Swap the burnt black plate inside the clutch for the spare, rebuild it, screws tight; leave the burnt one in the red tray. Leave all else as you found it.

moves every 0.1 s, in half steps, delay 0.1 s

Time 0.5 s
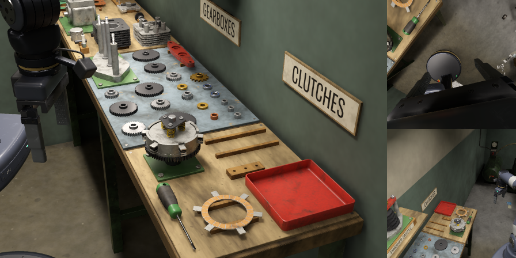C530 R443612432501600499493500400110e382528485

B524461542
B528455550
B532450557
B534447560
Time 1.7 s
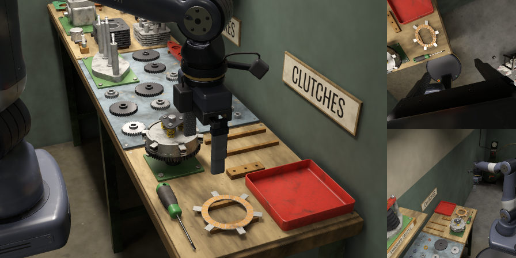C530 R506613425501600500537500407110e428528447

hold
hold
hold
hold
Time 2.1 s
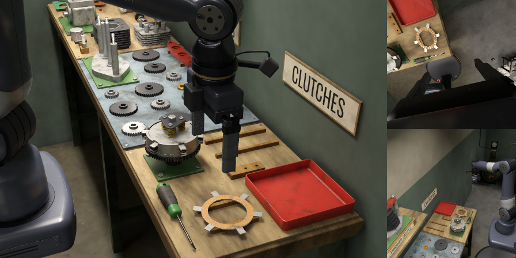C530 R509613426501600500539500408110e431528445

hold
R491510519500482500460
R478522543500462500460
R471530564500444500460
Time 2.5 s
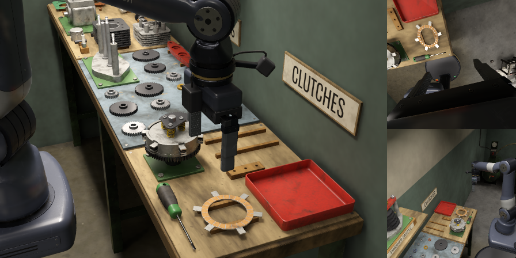C530 R508614428501600500548500412101e431528445

R464538579500430500460
R459542584500424500464
R459544586502424500500
R459544584502424502500
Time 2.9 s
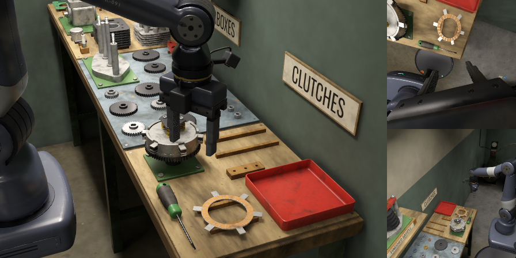C530 R500623446501600500586499448065e425527449

R459546584500424502500
R461554585502424500500
R462564581502426500500
R465578571502434500500
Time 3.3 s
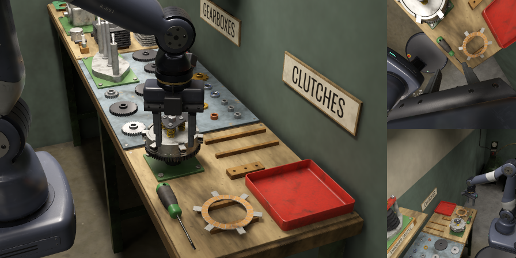C530 R491635464500600500600500504052e424527452

R471590560502446500500
R484596536502466500500
R491592515500484500500
R497572504
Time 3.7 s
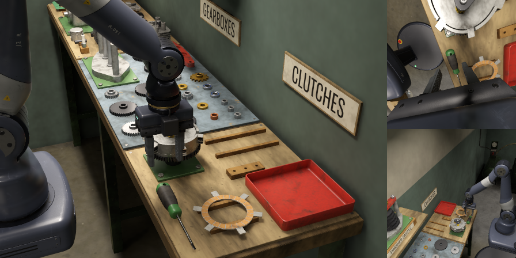C530 R486654475500600500593500538052e435529458

R500550500
R500524498
R498506498
hold
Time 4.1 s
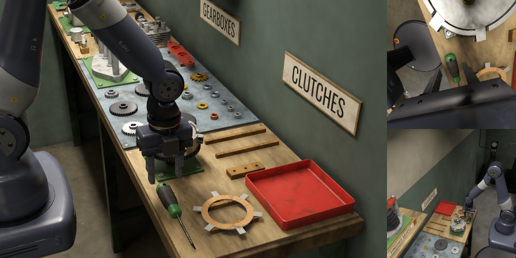C530 R486664475500600500592500538052e445533462

hold
hold
hold
R500500500
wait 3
R500516500
R500534502500502500500
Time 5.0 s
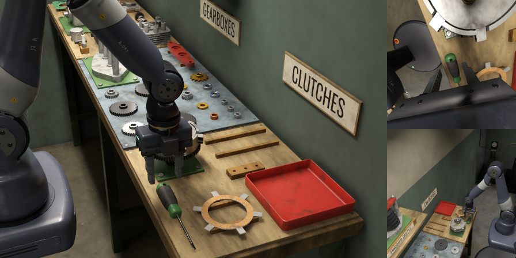C530 R486664476500600500592500538052e445533462

R500544502
R500544500
R500540500
R500534500
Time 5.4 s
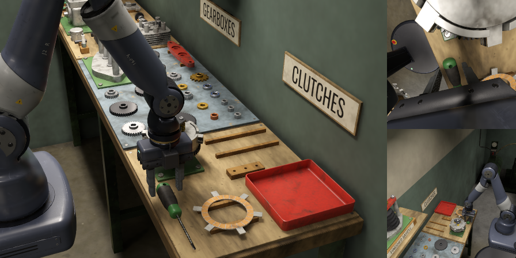C530 R486674476500600500593500537052e453538465

R500520500
hold
hold
R498498498502500500494
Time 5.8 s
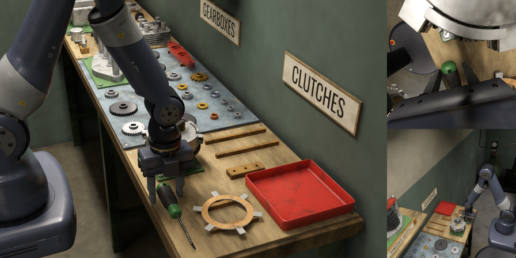C530 R487677476500600500593500537052e457540466

hold
hold
R500500500500500500494
hold
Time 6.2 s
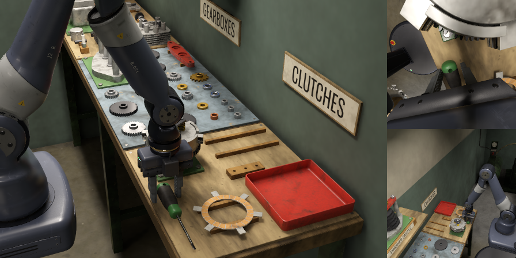C530 R486677476500600500593500537042e457540466

R498500500500500500494
hold
R500498500500500500494
hold
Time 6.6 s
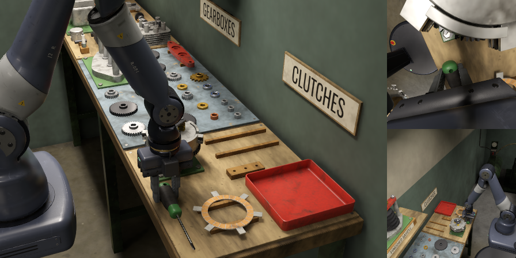C530 R486677476500600500593500537034e457540466

hold
R498500498500500500504
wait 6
R498498498
hold
hold
R500498500
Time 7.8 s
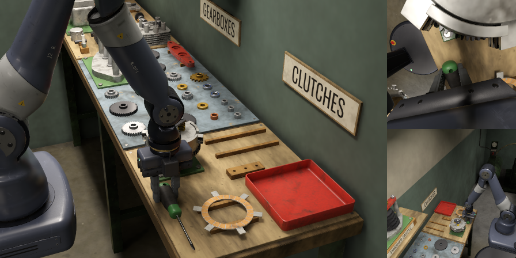C530 R486677476500600500593500537033e457540466

R500494500
R500470500
R500438498
R500406498
R504386503
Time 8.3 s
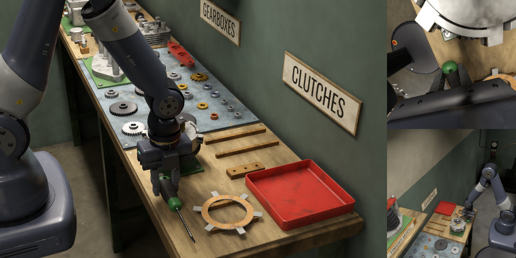C530 R486670476500600500593500537033e451536464

R510382514502500500500
R522388528508500503500
R541412556513500506500
R559442581519500509500
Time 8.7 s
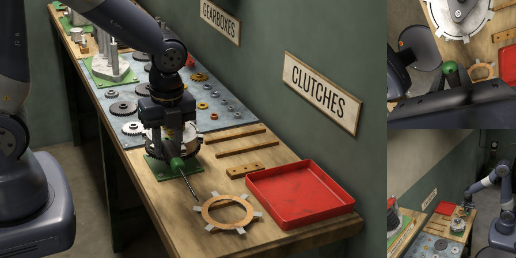C530 R489645479499600503593500537033e432529458

R568472597525498510500
R571490604527498511500
R566502611529500511500
R557510615531500511500
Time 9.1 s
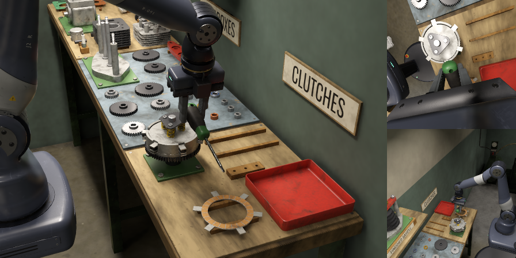C530 R502637499491598519592501538033e443533463

R547518618531500509500
R538524620531500511500
R529532615531502511500
R523540603529502511500
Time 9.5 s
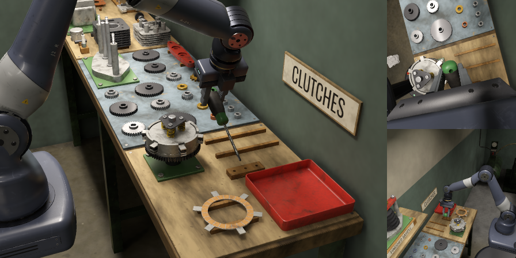C530 R513640525482590540592501539033e458543472

R514550571519502505500
R508554534510502502500
R506536503
R507510483
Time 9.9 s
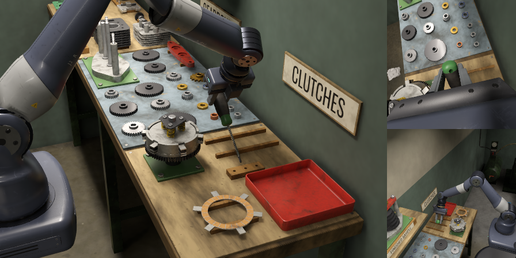C530 R517648541478583552592500539033e468553479

R511484469490500496500
R515470460481500493500
R518464456477500490500
R516468456477500490500
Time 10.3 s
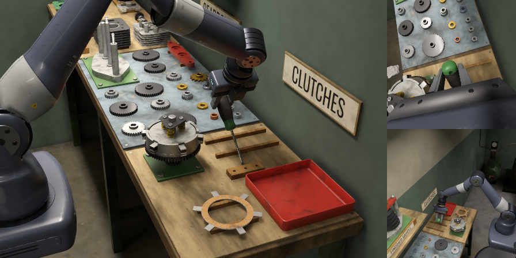C530 R519649537479584549592500538033e468551478

R518472454477498490500
R518474454477498490500
R516478454477500492500
R516480454479502492500
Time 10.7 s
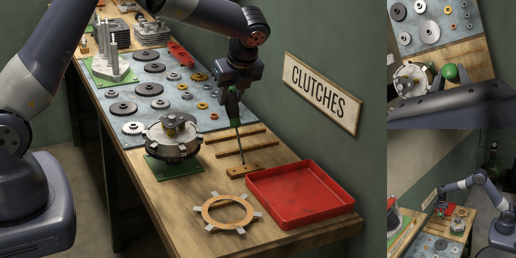C530 R523642528486593535592499539032e464547476

R516484454479502492500
R516486456481500493500
R515490458481500493500
R515490460481500493500
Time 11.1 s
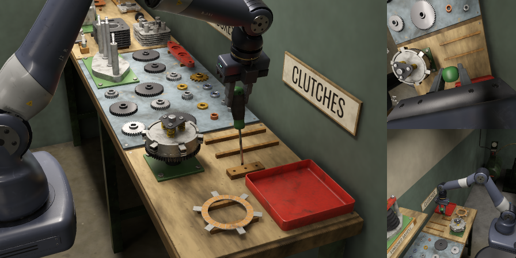C530 R527638517492598519592500538032e462546474

R512492464483500493500
R512494466485500493500
R512496468485498493500
R511496471487498494504
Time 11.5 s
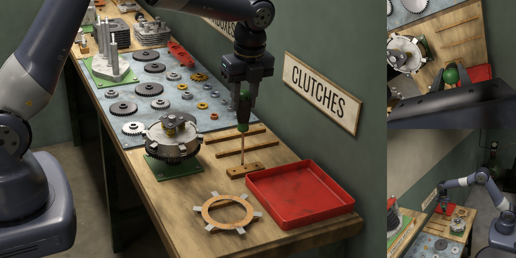C530 R530637510497600507592500538032e462545474

R504494487490500496500
R498490502
hold
hold
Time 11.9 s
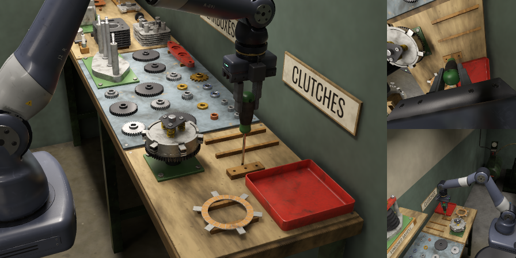C530 R532636506500600500592500538032e461545474

hold
R498468500500528500490
R498436498500558498500
R498406498500584498500
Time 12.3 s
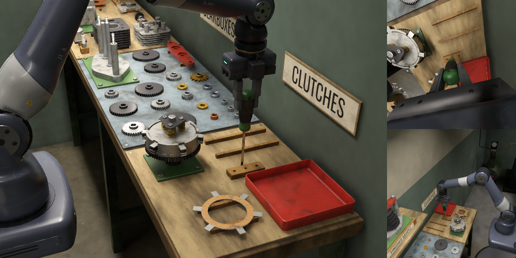C530 R531635507500600500593501536031e460544474

R498390498500604500500
R492390499500612500500
R486402500500614500500
R475428502500614500500
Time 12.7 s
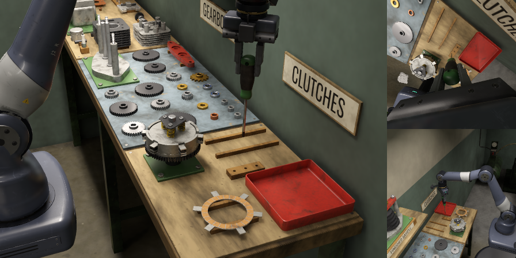C530 R531612507500600500591500459031e455540471

R465454504500614500500
R455476504500614500500
R448492505500614500500
R444498507500614500500
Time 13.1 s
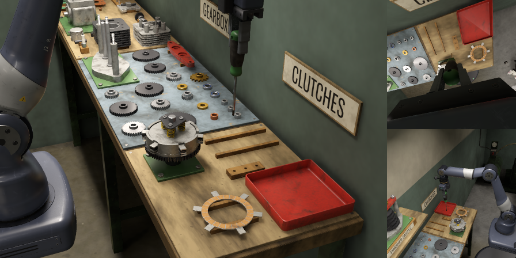C530 R524600508500600500529501404031e449537470

R442498504500614500500
R442498504500614500500
R444498505498614500500
R446498505498614500500
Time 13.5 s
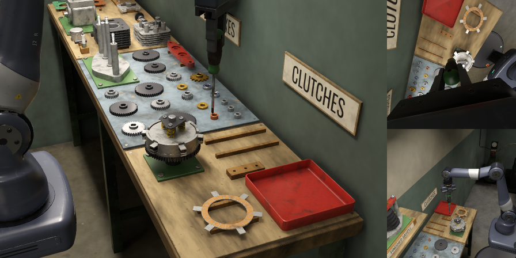C530 R513600509500600501455501410031e439532467

R446498505500614500500
R446498505500608500500
R451500504500598500500
R463510504500574500500
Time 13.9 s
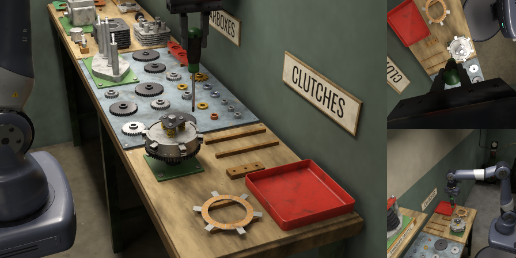C530 R501601511500600500403500475031e431529464

R477518502500550500500
R490514500500526500500
hold
hold
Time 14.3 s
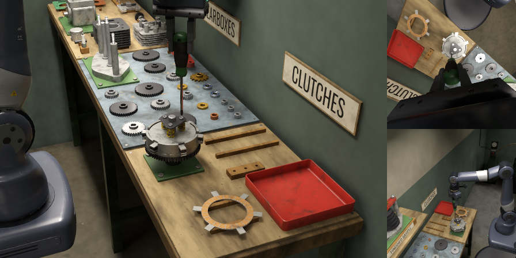C530 R494603512500600500403500524031e428528463

hold
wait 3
R500504502
R497510504
R498514502
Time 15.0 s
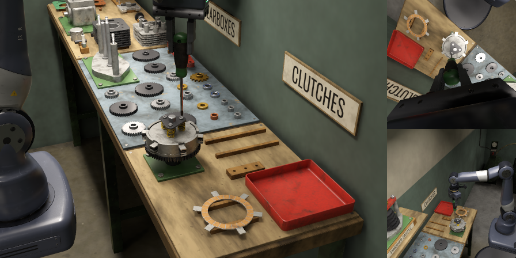C530 R494604512500600500403500525031e428528463

R500514500500490500500
R500508498500450500500
R502508498500406500500
R502508498500384500500
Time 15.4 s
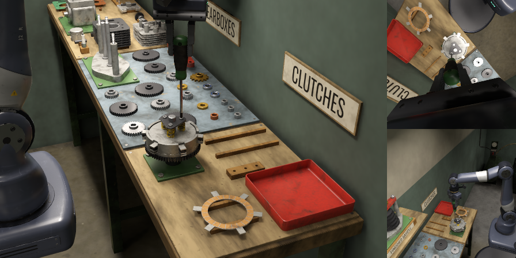C530 R494606512500600500400500499031e428528463

R504508499500382500500
R504506499500382500500
R504506499500380500500
R504506499500380500500
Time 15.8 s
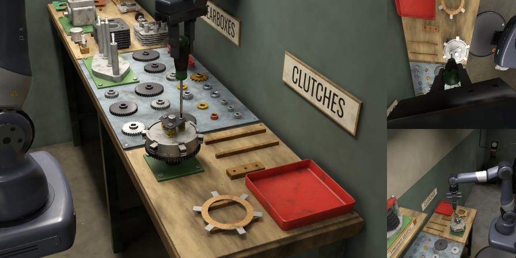C530 R494606512500600500437500422031e429529464

R504506501500380500500
R504506501500382500500
R502506500500380498500
R502506502502380498500
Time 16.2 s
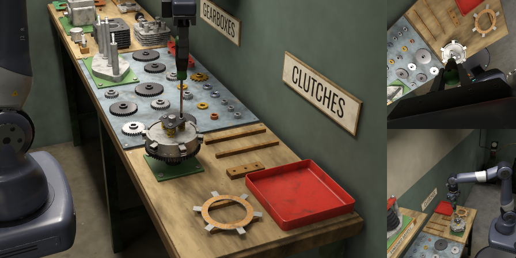C530 R495606513499600500522500402031e430529464

R502506502500382498500
R502506502500380498500
R500506502502380498500
R500506500502380498500
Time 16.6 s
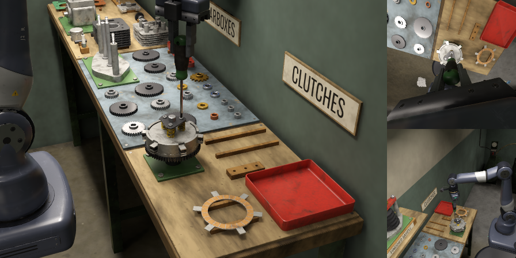C530 R495606513499600500590501456031e430529465

R500506500502380498500
R498506500502380498500
R498506500502380498500
R498506500502382500500
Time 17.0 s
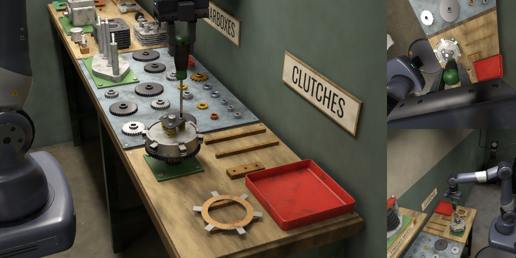C530 R494606513500600500591500542031e429529464

R498506500502380500500
R498506498502380500500
R498506498502388500500
R500506498502430500500
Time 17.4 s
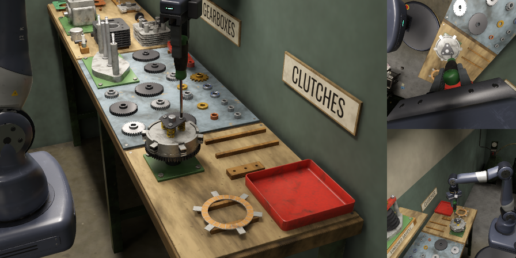C530 R494606513500600500525500597031e429529464

hold
R500506500
hold
R500504500
R500496500502506498500
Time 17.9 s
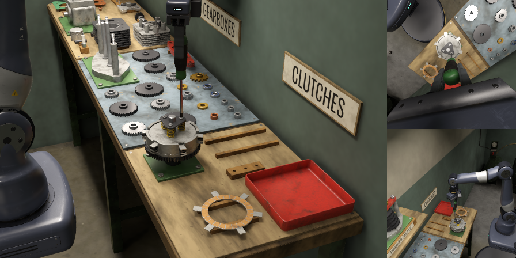C530 R493606513500600500505500600031e429529464

R500488500502520498500
R502486500500558498500
R502492500500596500500
R502498500500612500500
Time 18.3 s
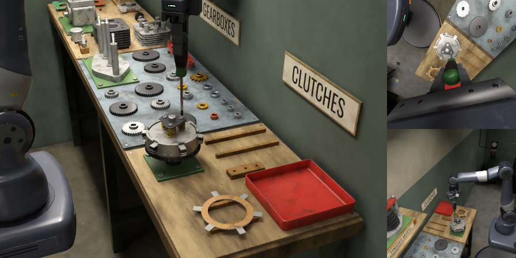C530 R494604513500600500536500593031e428529464

R502500500500614498500
R502500500500616498500
R502500498500618500500
R502498498500618500500
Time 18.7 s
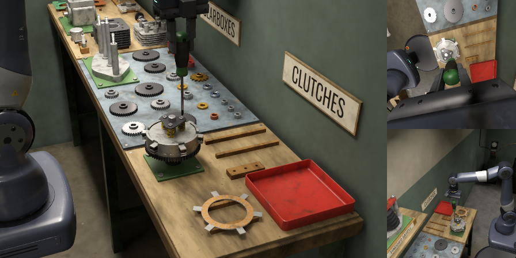C530 R494604514501600500594499533031e428529464

R502498498500616500500
R501500496500616500500
R501500494500616500500
R501498494498618500500
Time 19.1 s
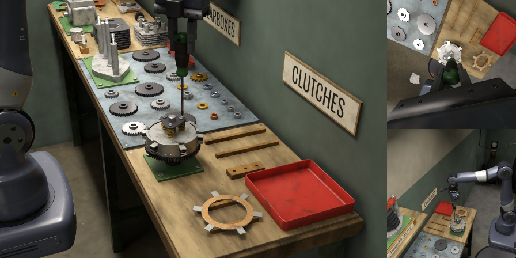C530 R495604514500600500586500449031e429529464

R501498496498618500500
R501500496500618498500
R499500496500616498500
R499498494500616498500
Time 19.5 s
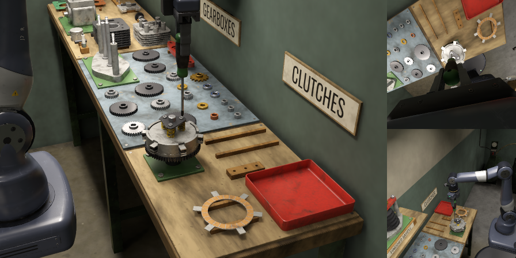C530 R495604513500600500525500403031e429529464

R499498496500616500500
R497500495500618500500
R496500497500616498500
R496498497500616498500
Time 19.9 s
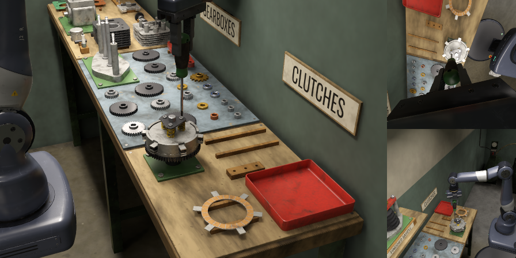C530 R495604512500600500433500426031e429529464

R496498497500616500500
R496498497500616500500
R496498499498608498500
R498498500498568498500
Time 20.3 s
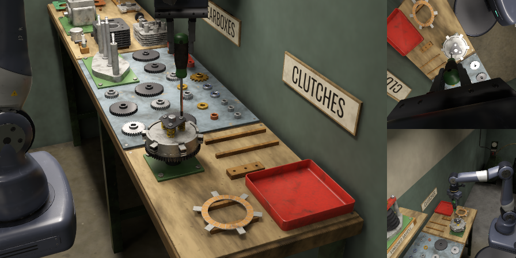C530 R494604512500600500400500504031e428528463

R500500500500524500500
R500500498
hold
hold
R500506498
